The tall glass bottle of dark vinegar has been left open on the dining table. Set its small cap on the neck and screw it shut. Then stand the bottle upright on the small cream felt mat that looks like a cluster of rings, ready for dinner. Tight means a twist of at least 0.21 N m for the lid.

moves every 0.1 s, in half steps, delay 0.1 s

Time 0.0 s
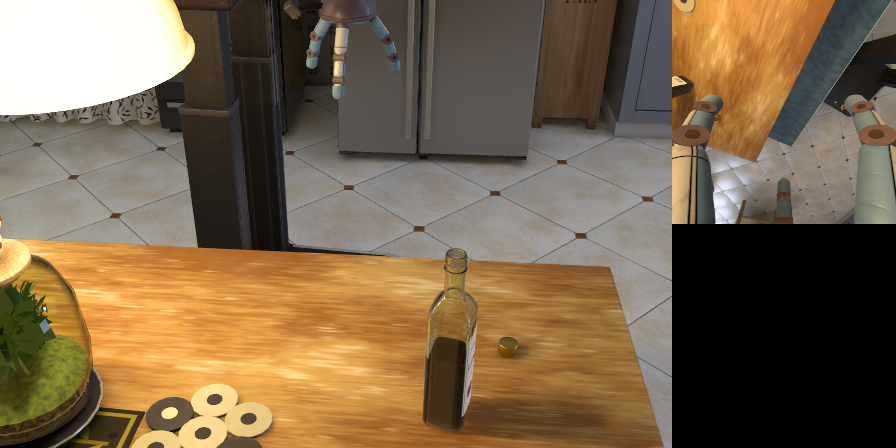C531 R503617566500600500520500598142t500418647i571541647m429541647e501556591

hold
R504500493498506499500t500506500i495497500m505497500
R507500480496516499500t500512500i490494500m510494500
R516500456493536499500t500511500i490494500m510494500
R524500434488554498500t500509499i491495499m509495499
R531498413487572494500t500506500i491495500m509495500
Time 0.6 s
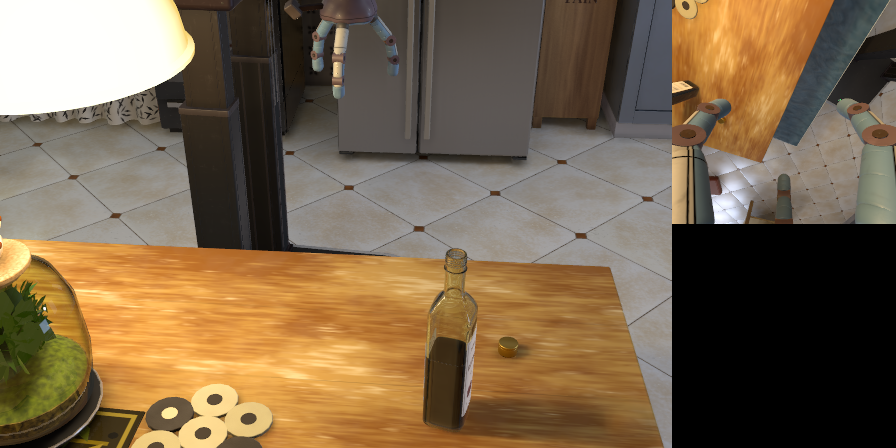C531 R504617562500600498531502595124t500430647i560535647m440535647e502556587

R535498402484582492500t500505500i490495500m510495500
R536496395482586487500t500506500i490494500m510494500
R539494391480588486500t500507500i490494500m510494500
R539494391483588483500t500508500i490494500m510494500
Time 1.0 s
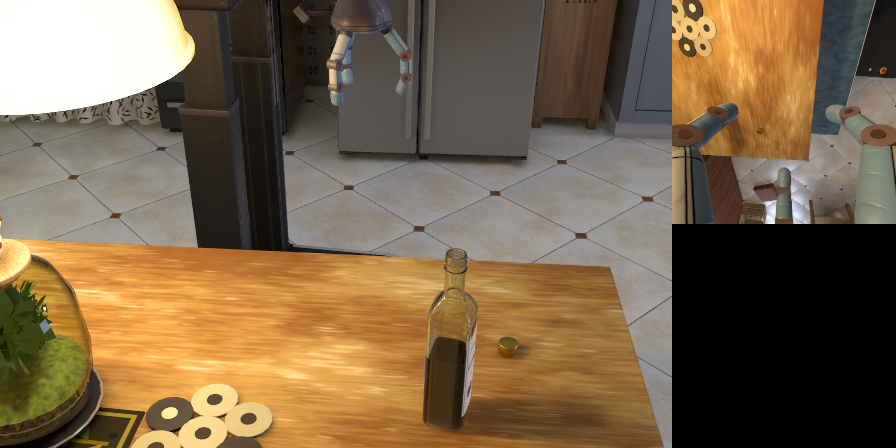C531 R510617545502599488570507571101t500438647i549528647m451528647e507556576

R539492391483588480500t500508500i490494500m510494500
R537492393484588476500t500508500i491495500m509495500
R537490393484588476500t500508500i496498500m504498500
R539488394485588472500t500508500i496498500m504498500
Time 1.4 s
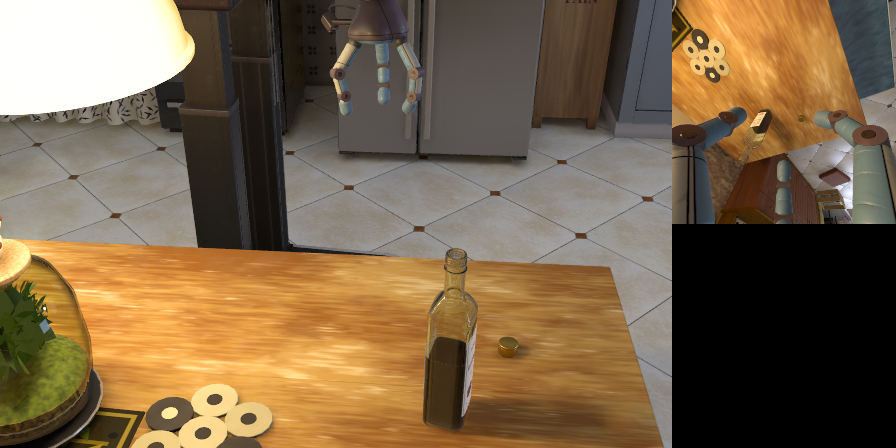C531 R517616527504597477596503526077t500447647i538522647m462522647e511556565

R537488393486588470500t500510500i498499500m502499500
R537486393486586467500t500504499i492495498m508495498
R537486393485586464500t500515497i479487493m521488493
R537484393487584463500t500501500i499499500m501499500
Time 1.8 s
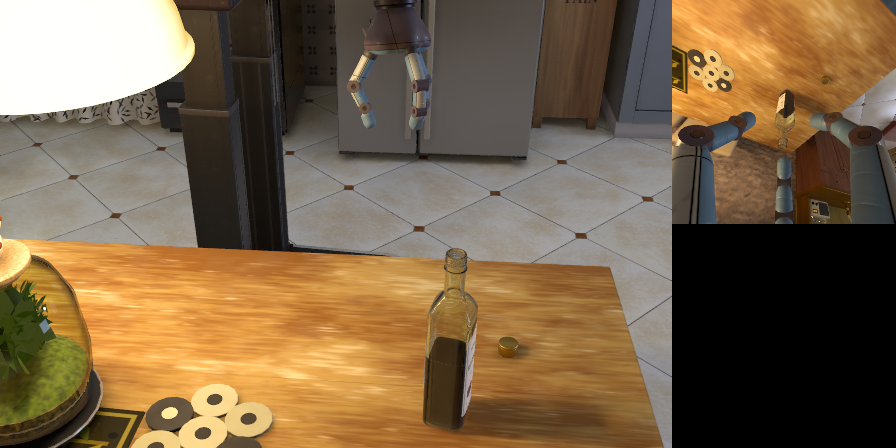C531 R523614508506594466596486477063t500457646i533519646m467519646e516556553

R537484393486584460500t500500501i507504502m493504502
R537482393488582459500
R537482393488582456500
R538480396489578454500m498501500
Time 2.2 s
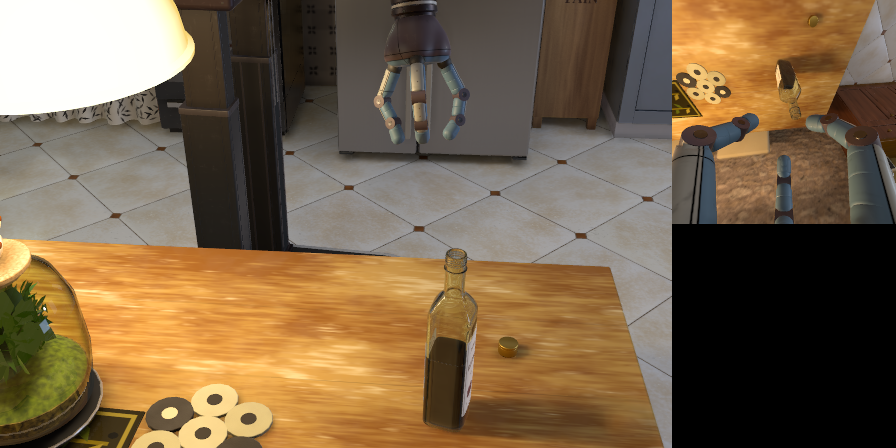C531 R529611490508589456569463438064t500459647i534520647m466520647e521556540

R536480400490574453500
R529482415491562458500
R521486434493548468500
R513490459497530479500
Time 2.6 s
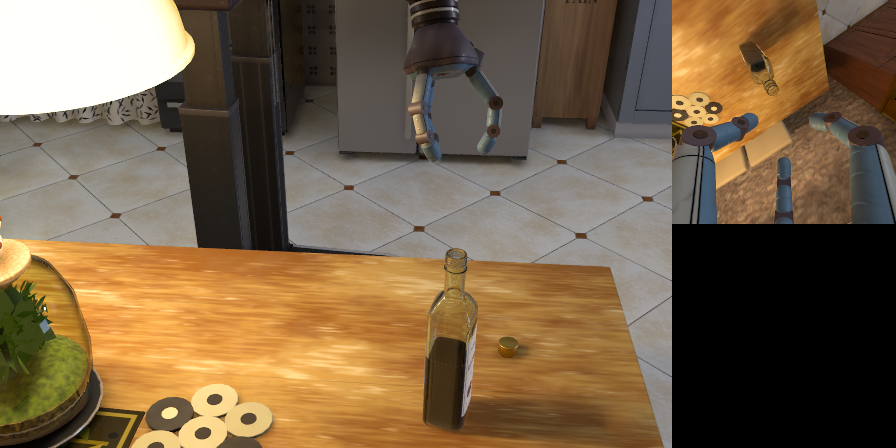C531 R535608474510584447527447420066t500459647i536520647m465520647e524556530

hold
R502498494498506496500
R500498500
hold
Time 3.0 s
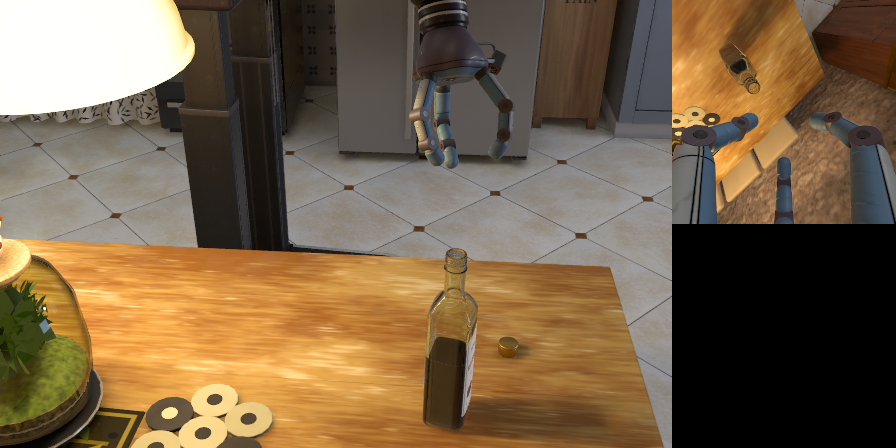C531 R536607470511583445516444418066t500459647i536520647m465520647e525556528

hold
R500504500
R500512500e498512499
R500526500e498526499
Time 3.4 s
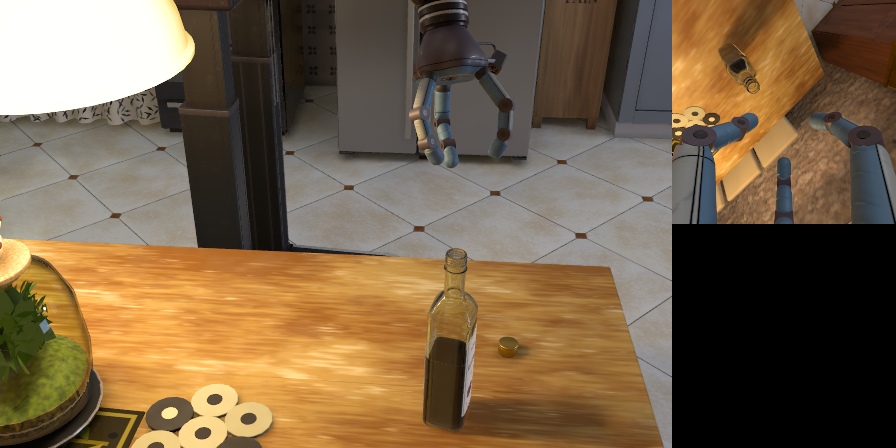C531 R536607470510583445516444419066t500459647i536520647m465520647e525556528

R500540500e498540499
R500556500e499550494
R500568500e501556493
R500572500e501558490
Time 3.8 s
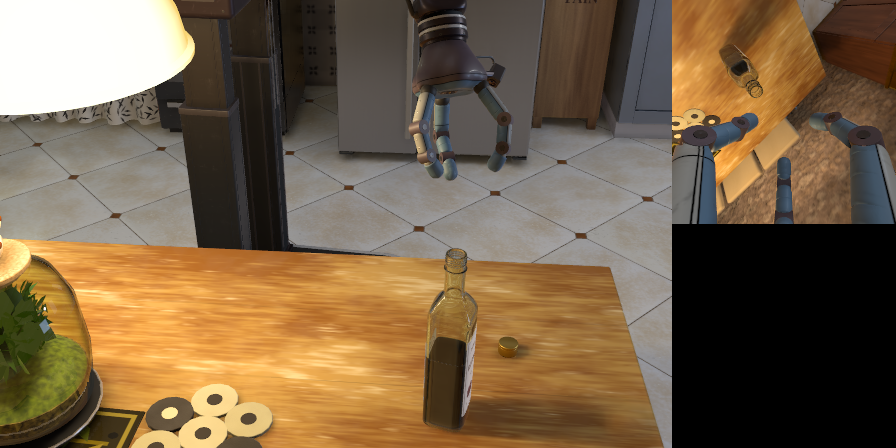C531 R536614470510583445516444418066t500459647i536520647m465520647e525564528

R500568500e499558494
R500568500e500558497
R500566500e498558499
R500568500e500558497
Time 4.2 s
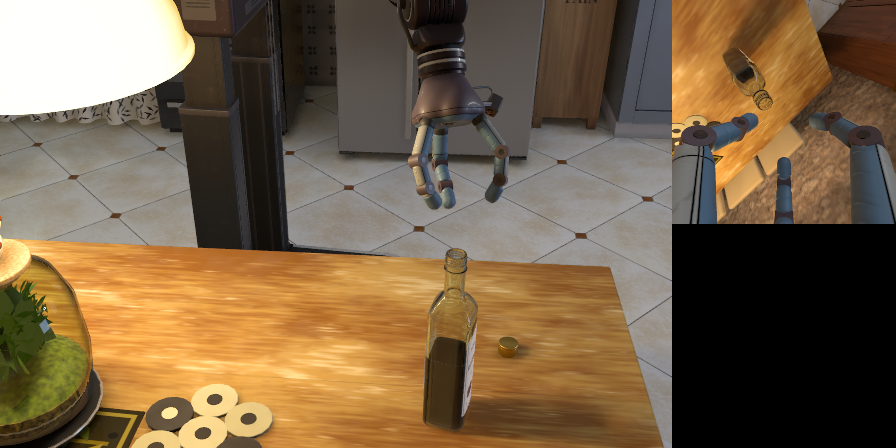C531 R536624470510584446516445418066t500459647i536520647m465520647e525574527

R500566500e498558499
R500566500e498558499
R500566500e498558499
R500566500e500558500
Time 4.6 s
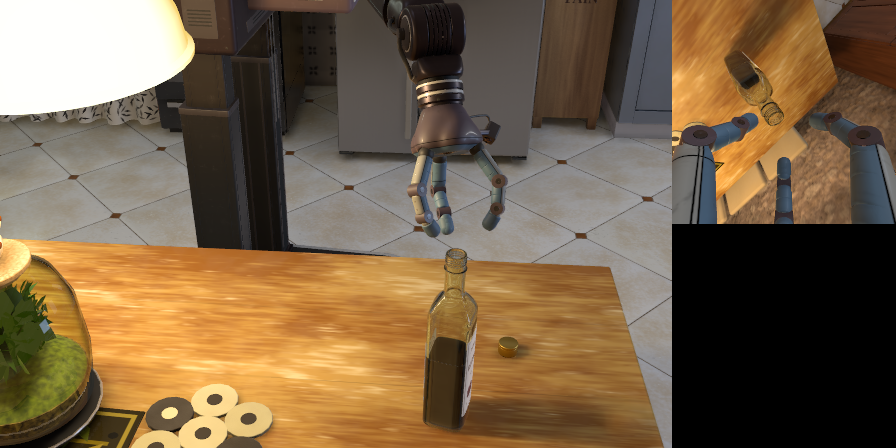C531 R536634470510584447516446418066t500459647i536520647m465520647e525584527

R500568500e500558497
R502566501e500558500
R502562501e499558502
R502552501e499558507
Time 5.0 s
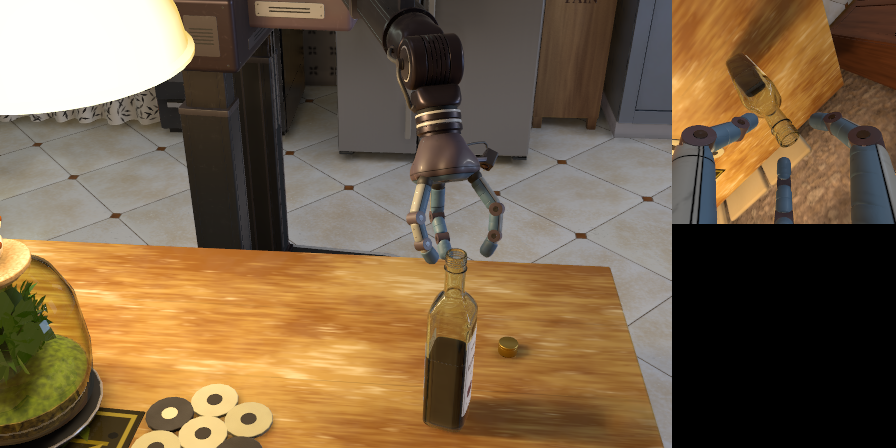C531 R536644470510584447516446418066t500459647i536520647m465520647e525594527

R500540500e498544506
hold
hold
hold
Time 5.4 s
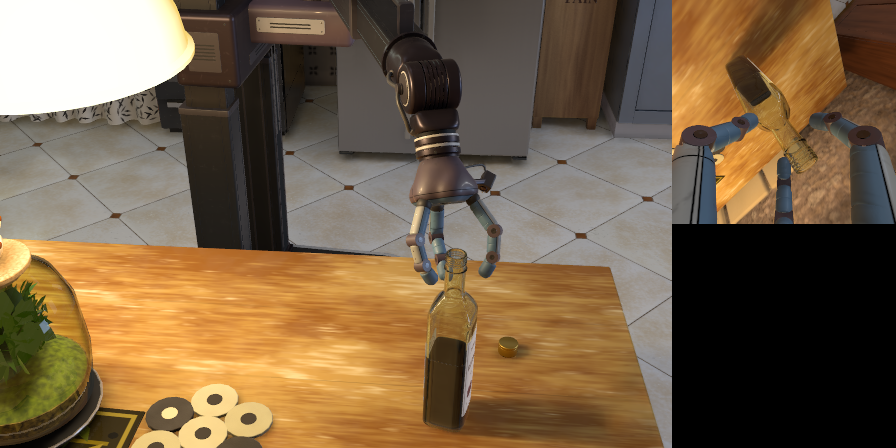C531 R536651470510583445516444419066t500459647i536520647m465520647e525600528

hold
hold
R500500497t500502500i498499500m502499500
R499500494501500498500t500508500i493496500m507496500
R502500491t500512500i489494500m510494500
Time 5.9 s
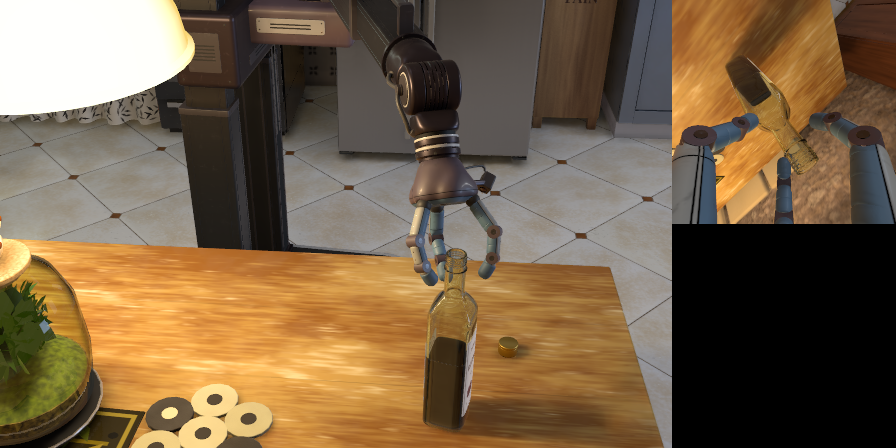C531 R536651469510583445516444419061t500461647i534519647m467519647e525600528

R502500491t500512500i489494500m510494500
R502500494t500513500i489494500m511494500
R500500497t500512500i489494500m511494500
Rt500503499i496498499m504498499
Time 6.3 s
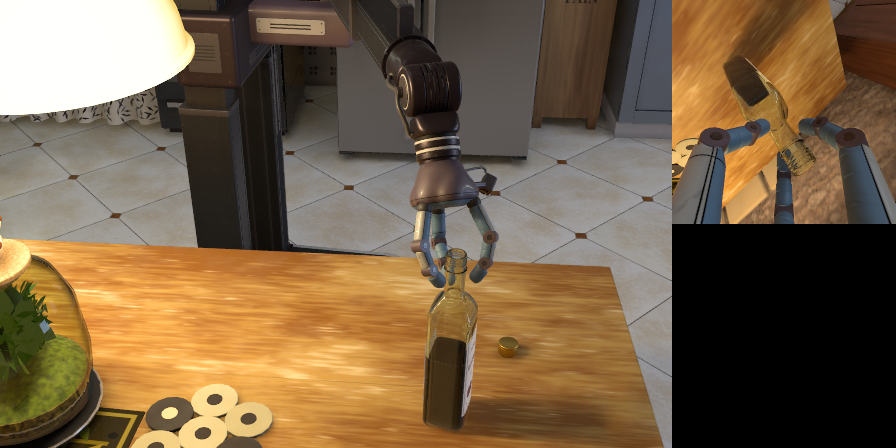C531 R537651468511583445515444418031t500477647i521512647m479512647e525600527

Rt500505498i493496497m506496497
Rt500505497i494496496m506496496
Rt500509497i491495496m509495496
Rt500509497i490495496m509495497
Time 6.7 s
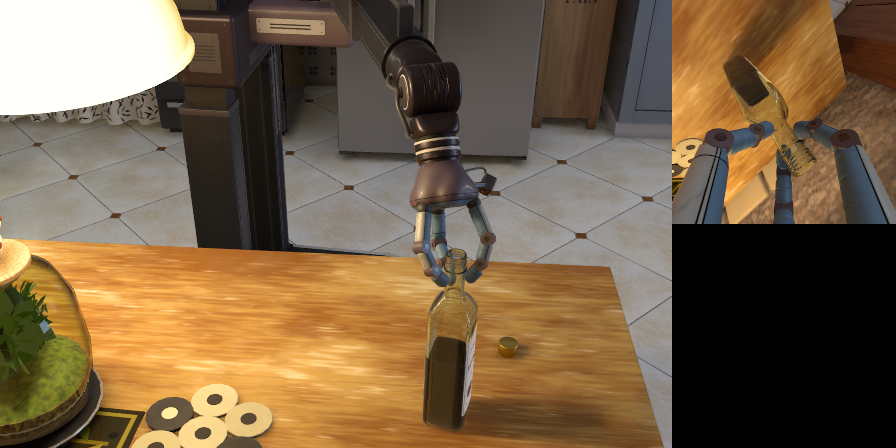C531 R536651468511583446515444418026t500479646i518510646m482510645e525600526

Rt500510497i489495496m510495496
Ri488494495m511494495
Rt500510496i487493494m512493494
Rt500511495i486492493m514493494
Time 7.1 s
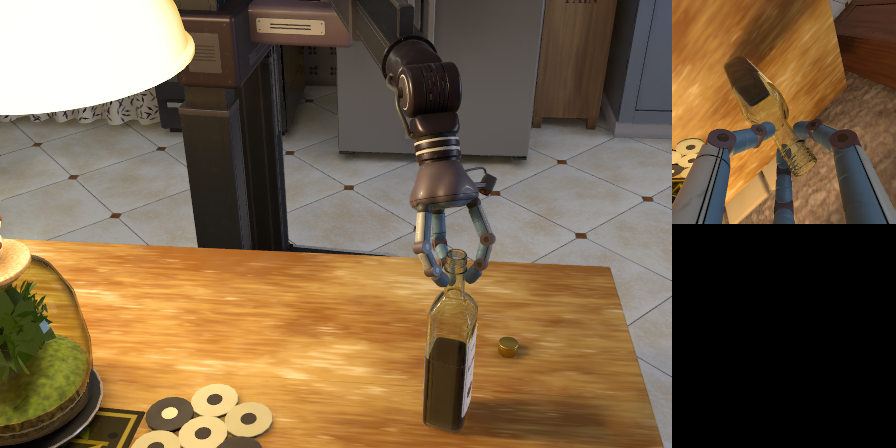C531 R536651468511583446515445418024t500480646i518510646m482510646e525600526

Rt500512495i485491492m515492493
hold
Rt500513494i483490491m516491491
Ri482490490m517491491
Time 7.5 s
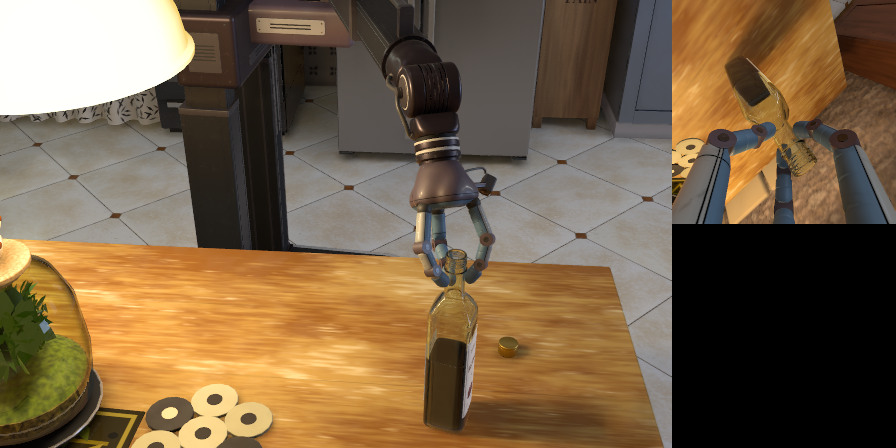C531 R536651468511583446515445418024t500481646i518510646m482510646e525600526

Rt500514493i481489489m518490490
Rt500515493i480489489m519490490
Rt500516493i479489488m520489489
Rt500516492i478488487m521489488
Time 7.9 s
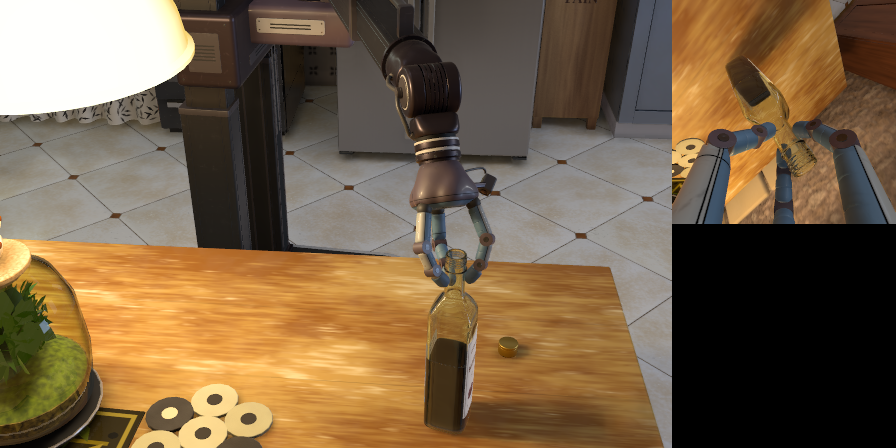C531 R536651468511583446515445418023t500481646i518510646m483510646e525600526

Rt500517492i477487486m522488487
Rt500517491i476487485m523488486
Rt500518490i475486484m524487485
Rt500519490i474486483m525487484
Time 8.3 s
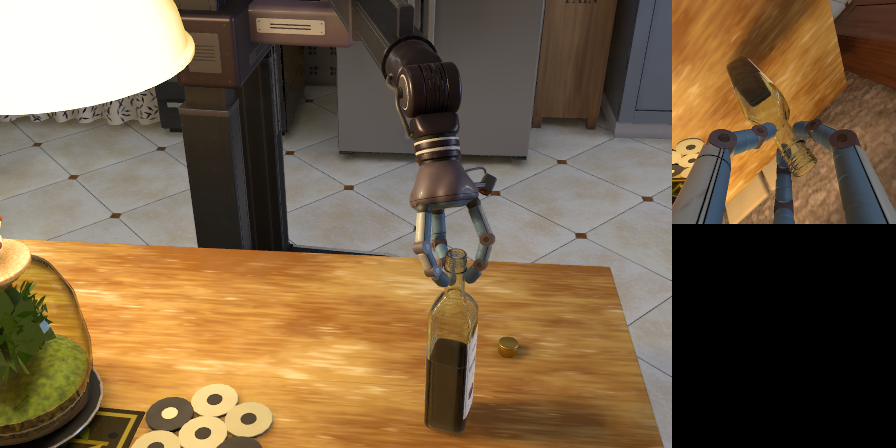C531 R536651468511583446515445418023t500482645i517510646m483510646e525600526

Ri473485482m526487483
R500488500t500520490i472485482m527486483e502490501
R500474500e502474501
R500458500e502460501
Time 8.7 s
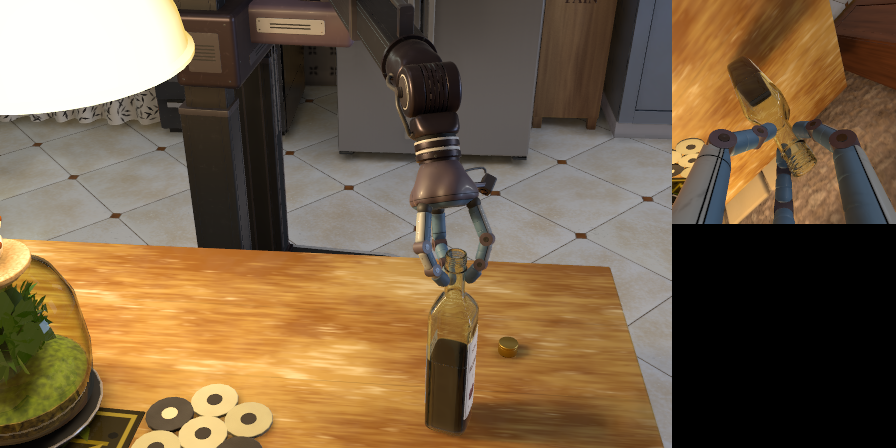C531 R536650468511583446515445418022t500481646i517509646m483509645e525598526

R500454503e500458503
R499462504e500468503
R500478503t500521488i472486481m527489483e500484503
Re500496503
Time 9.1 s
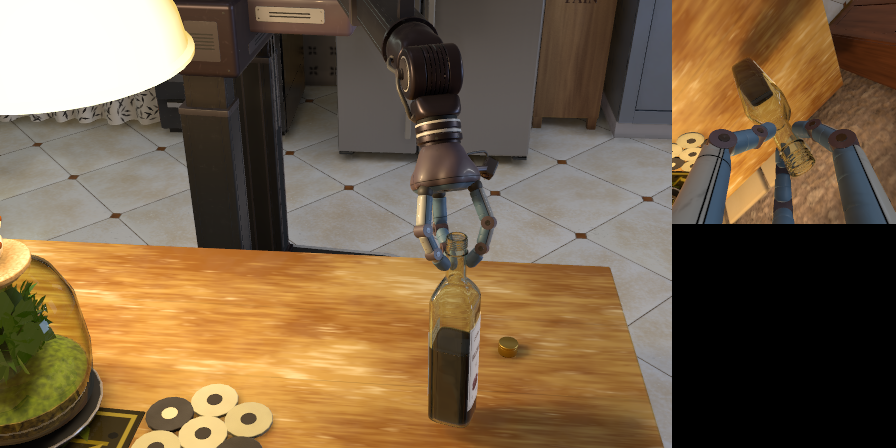C531 R536644468511583446515445418022t500481646i517509646m483508645e525592526

hold
R500498503
hold
hold
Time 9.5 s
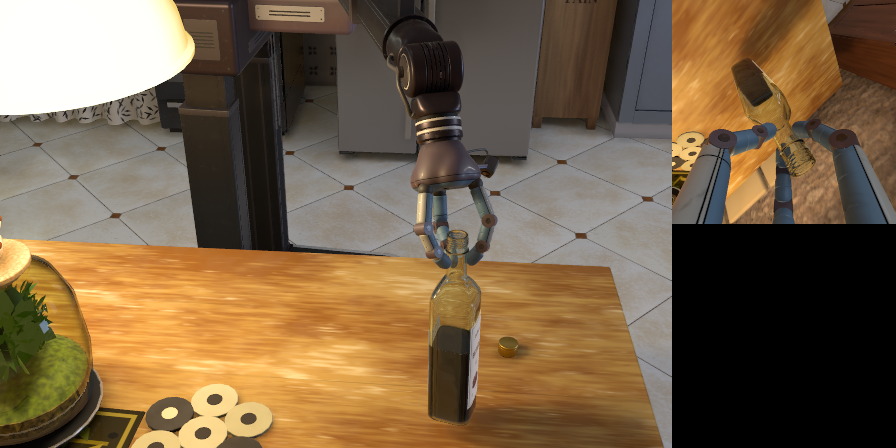C531 R537644468511583446515445418022t500482645i517509646m483509645e525592526

R497498510
R493498520499500502500
R488500539500500503500
R483502558502500501500t500520489i471487481m528489483
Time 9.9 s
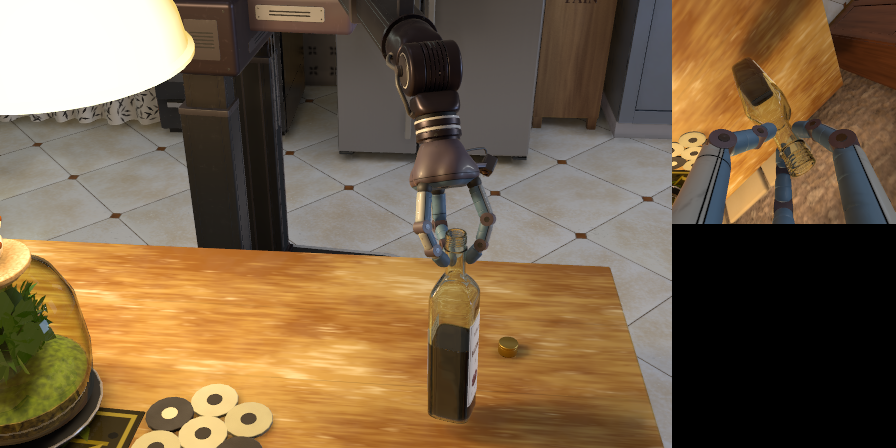C531 R536644470510583446516445418022t500482645i517509646m483509645e525592529

R478504573504500501500
R476504582506502499500
R475504586507502501500
R474504588
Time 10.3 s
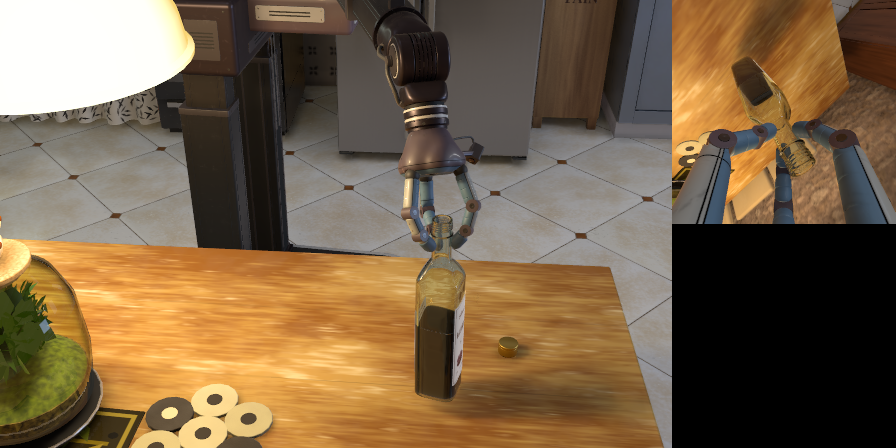C531 R532645483510585448515447416022t500482645i517509646m483509646e522592540

R475504586506500502500
R476504582
R482504568504500501500
R485502552503502500500m529490482
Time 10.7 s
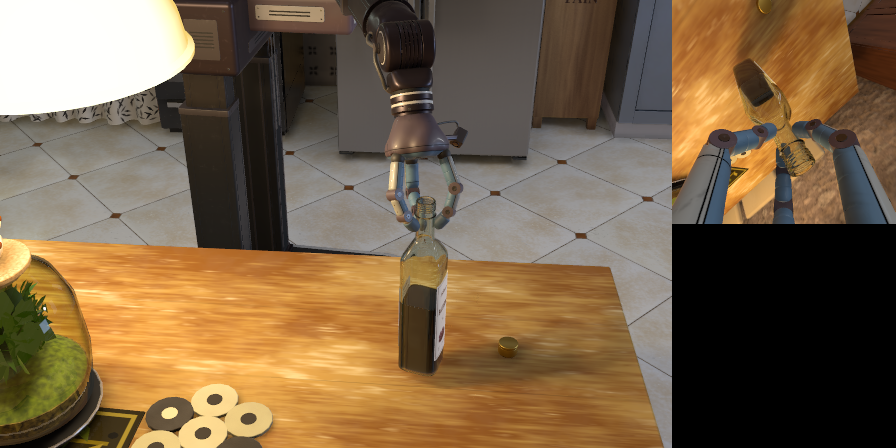C531 R528646497509587451516450415022t500482645i517509646m483509646e518592552

R492500532503502500500
R494500516
hold
hold
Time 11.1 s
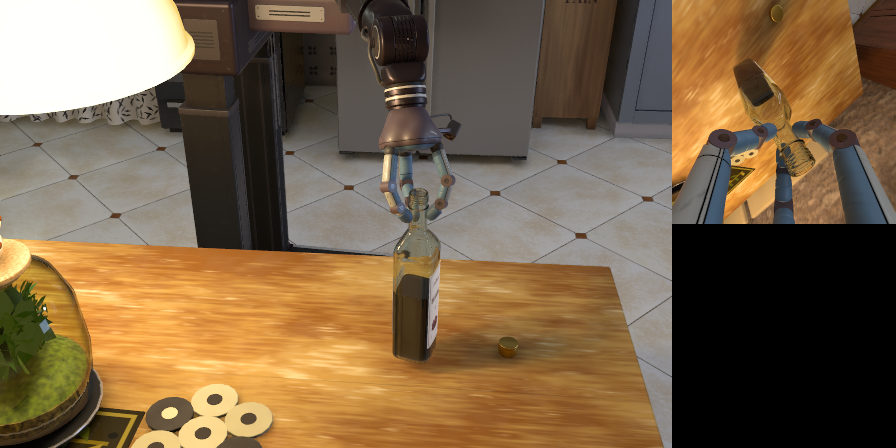C531 R527646500508587452515451414022t500482645i517509646m483509646e517592555

Rt500519490i470487480
hold
R500504503e499510504
R500516503e499522504
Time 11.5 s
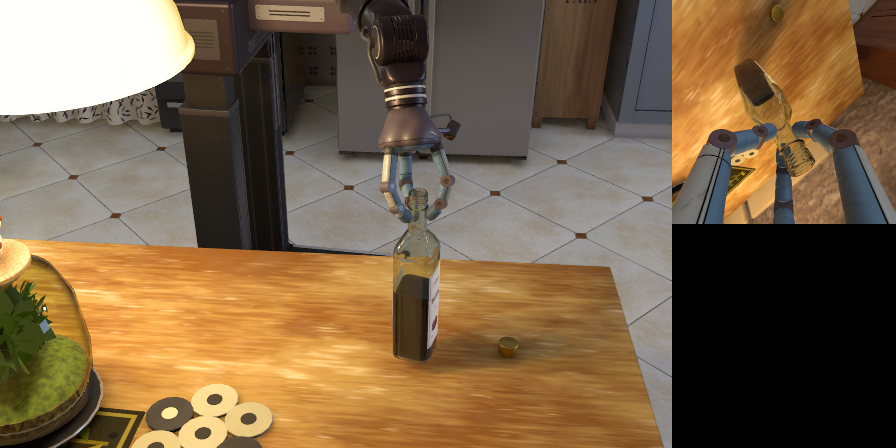C531 R527646500508587452515451414022t500482645i517509646m483509646e517592555

R500528503e499534504
R500530503e500536503
R502520501e500526500
Re500512500
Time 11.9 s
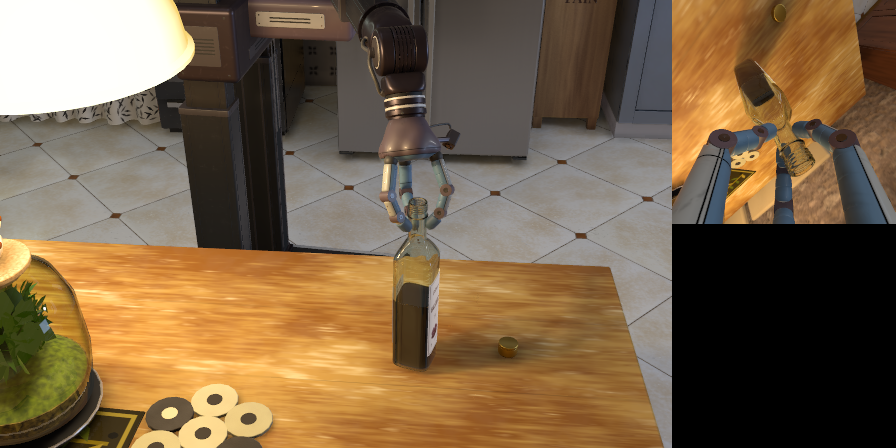C531 R527651500508587452515451414021t500483645i517509646m483509646e517597555

hold
R499500502
hold
hold
